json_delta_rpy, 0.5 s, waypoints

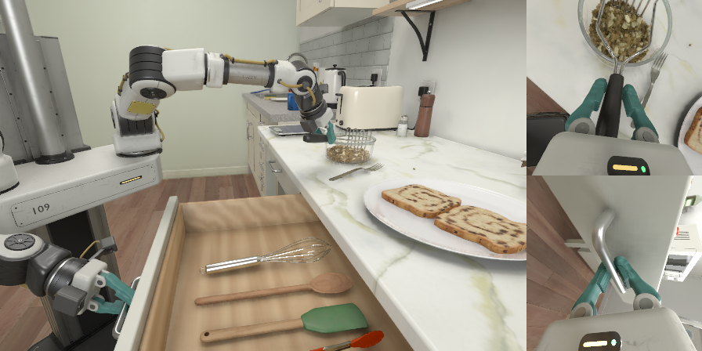R 458 -104 41, 80 46 -40, 29 28 91, 1. L 538 445 223, 13 59 -80, 98 -22 0, 21. Camera 840 -263 392, -55 76 -35, 81 58 -1

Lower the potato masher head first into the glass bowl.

{"right": {"position": {"x": -1.0, "y": 0.2, "z": 3.3}, "rotation": {"roll": -0.1, "pitch": -0.1, "yaw": 0.0}, "grip": 0.00}, "left": {"position": {"x": -0.9, "y": 0.4, "z": -1.4}, "rotation": {"roll": -4.2, "pitch": 0.6, "yaw": -0.1}, "grip": 0.00}}
